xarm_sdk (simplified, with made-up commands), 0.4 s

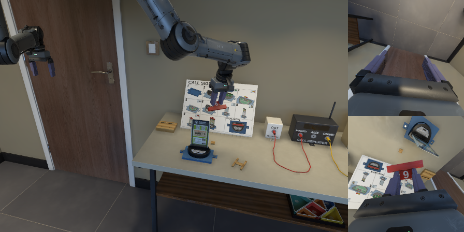R 356 -550 1024, 22 15 -96, -59 81 0, 33. L 340 390 1091, 0 0 -100, -9 100 0, 94. Base. Camera -652 -600 1416, 88 22 -43, 25 -97 1
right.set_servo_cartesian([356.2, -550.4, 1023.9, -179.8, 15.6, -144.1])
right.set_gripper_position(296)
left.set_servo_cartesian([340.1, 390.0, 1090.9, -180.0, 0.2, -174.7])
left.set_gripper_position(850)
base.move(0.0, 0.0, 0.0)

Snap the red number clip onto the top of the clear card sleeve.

right.set_servo_cartesian([314.7, -509.4, 1011.4, -180.1, 44.7, -167.4])
right.set_gripper_position(181)
left.set_servo_cartesian([339.7, 390.7, 1091.0, -180.0, 0.2, -174.7])
base.move(-0.1, 0.1, 0.0)
